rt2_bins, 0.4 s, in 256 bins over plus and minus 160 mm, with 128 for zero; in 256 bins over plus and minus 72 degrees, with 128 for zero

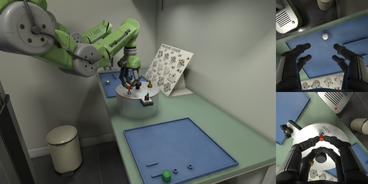R 437 66 160, 0 0 -100, -58 81 0, 6, tips 17 -11 145, 18 10 145, -18 5 145, -18 -4 146. L 451 490 148, 0 0 -100, 44 90 0, 61, tips 19 38 146, 18 -39 147, -18 -39 146, -18 39 146. Base. Camera 141 -639 465, 39 83 -41, 90 -43 -1

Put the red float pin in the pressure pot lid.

0 128 128 120 128 128 128 255 128 128 128 128 128 128 128 128 128 128 128 128 128 128 128 128 128 128 131 128 128 128 128 128 128 128 128 128 128 128 128 128 128 128
